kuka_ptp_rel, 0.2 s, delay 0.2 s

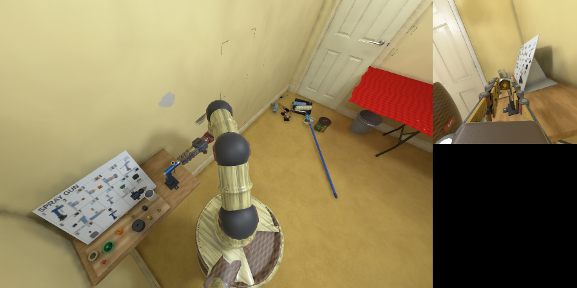R joints 43 46 45 66 54 105 -146, 483 -123 150, 7 100 1, 96 -6 -28, 28. Torso joints 273. Base. Camera 24 128 957, 37 -47 -80, -78 -62 0

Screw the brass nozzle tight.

PTP_REL {A1 -0.04, A2 -0.04, A3 0.12, A4 -0.08, A5 0.01, A6 -0.03, A7 -1.64}
